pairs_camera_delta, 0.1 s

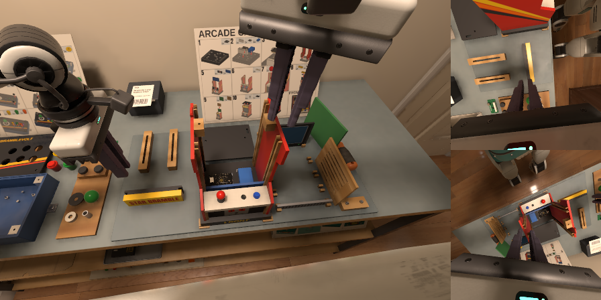R 87 -55 302, 5 50 86, -90 -35 25, 19. L -232 41 456, 0 59 81, 10 80 -59, 12. Base. Head -8 54. Camera 546, 0 -59 -81

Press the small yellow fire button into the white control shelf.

R: position x=+22 y=-38 z=+26 rotation rx=-1.0 ry=+1.1 rz=+2.3 | L: position x=+0 y=+0 z=+0 | base forward=+0 left=+0 turn_left=+0.0
